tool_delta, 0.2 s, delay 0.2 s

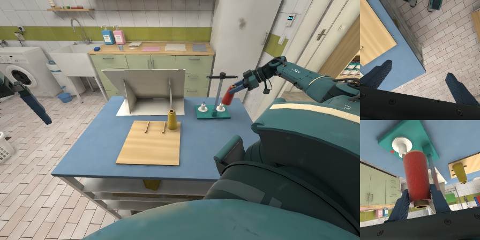R 272 335 613, -71 66 24, -32 0 -95, 40. L -348 193 179, 0 100 0, -72 0 -69, 110. Base. Head -44 42. Camera 510, 0 67 74, 100 0 0

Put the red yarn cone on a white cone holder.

R498496502500500500461 L500500500 B500500500
